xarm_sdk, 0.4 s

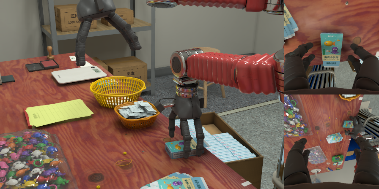R 607 -240 298, -13 32 -94, -99 4 15, 126, tips 18 -74 147, 18 74 146, -18 74 146, -18 -74 147. L 417 -161 32, -1 0 -100, -19 -98 1, 99, tips 18 58 147, 18 -57 147, -18 -57 147, -18 57 147. Camera 911 577 541, -41 -83 -38, -90 44 -1
right.set_servo_cartesian([606.8, -239.6, 298.0, 170.9, 17.9, -94.9])
right.set_gripper_position(850)
right.move_thumb(18.4, -73.9, 146.6)
right.move_index(18.4, 74.2, 146.2)
right.move_middle(-18.4, 73.9, 146.3)
right.move_ring(-18.4, -73.7, 146.7)
left.set_servo_cartesian([417.0, -161.1, 31.6, 179.7, 0.3, -11.2])
left.set_gripper_position(664)
left.move_thumb(18.4, 57.5, 146.8)
left.move_index(18.4, -57.0, 146.9)
left.move_middle(-18.4, -57.1, 146.6)
left.move_ring(-18.4, 57.2, 146.9)

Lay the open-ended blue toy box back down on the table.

right.set_servo_cartesian([606.9, -239.8, 298.3, 170.9, 17.9, -94.9])
right.move_thumb(18.4, -73.8, 146.7)
right.move_index(18.4, 74.3, 146.2)
right.move_middle(-18.4, 74.0, 146.3)
right.move_ring(-18.4, -73.6, 146.7)
left.set_servo_cartesian([417.2, -160.9, 90.7, 179.7, 0.3, -11.2])
left.set_gripper_position(667)
left.move_thumb(18.4, 57.1, 146.7)
left.move_index(18.4, -57.4, 146.8)
left.move_middle(-18.4, -57.5, 146.6)
left.move_ring(-18.4, 57.6, 146.8)
